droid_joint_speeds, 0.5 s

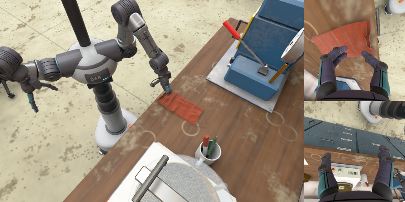R joints 159 56 66 108 -45 -102 -82, 240 -200 224, 13 13 -98, -71 71 0, 83, tips 0 -50 96, 8 49 97, -8 49 97. L joints 166 -4 -19 127 9 -24 -20, 297 273 69, 26 16 -95, -96 -5 -27, 26, tips 0 19 96, 8 -18 97, -8 -18 97. Torso joints 272. Camera 709 -7 738, -49 24 -84, 43 90 1

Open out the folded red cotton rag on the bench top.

[0.00, 0.00, 0.00, 0.00, 0.00, 0.00, 0.00, 0.00, 0.000, 0.000, 0.000, 0.000, 0.000, 0.000, 0.000, 0.000, 0.000, -0.16, 0.27, 0.20, -0.38, -0.39, -0.43, -0.71, 0.69, 0.000, 0.000, 0.000, 0.000, 0.000, 0.000, 0.000, 0.000, 0.000, 0.000]
